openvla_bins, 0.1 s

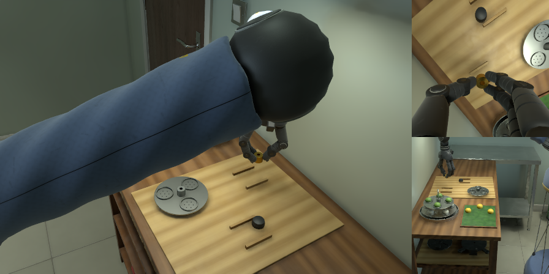R 155 48 971, -6 82 57, -99 -11 7, 14, tips 0 -18 176, 15 19 178, -15 18 178. Base. Camera 710, 3 -82 -57

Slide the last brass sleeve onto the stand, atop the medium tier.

120 114 138 128 127 127 1 128 128 128 128 128 128 128 128 128 128 128 128
